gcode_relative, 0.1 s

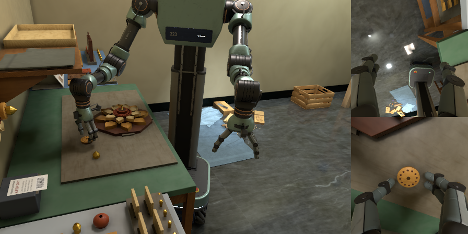R 499 -400 47, 0 0 -100, 56 83 0, 62, tips 0 -40 146, 12 39 146, -12 39 146. L 656 237 160, 0 0 -100, 0 -100 0, 126, tips 0 75 145, 12 -74 147, -12 -74 147. Base. Camera 1501 94 720, -88 -9 -47, -13 99 5

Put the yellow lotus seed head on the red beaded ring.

T1 G91 G1 X0.0 Y-0.2 Z-1.1 A0.0 B0.0 C0.0 S62.3
